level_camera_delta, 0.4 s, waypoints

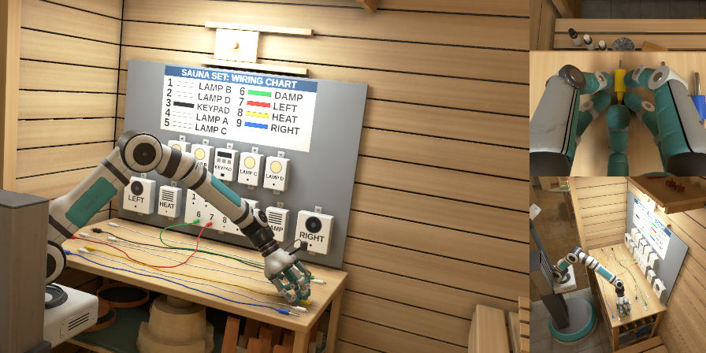R 167 591 1445, 62 74 -25, -78 54 -33, 25, tips 0 -24 147, 24 -8 147, 9 13 147, 13 -17 93, -16 -5 146. Base. Camera 609, 2 17 98, 99 -11 0

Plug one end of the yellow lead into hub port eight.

R500501500500500500496t500499501i500500500m496493498r500500500l508503499 B500500500
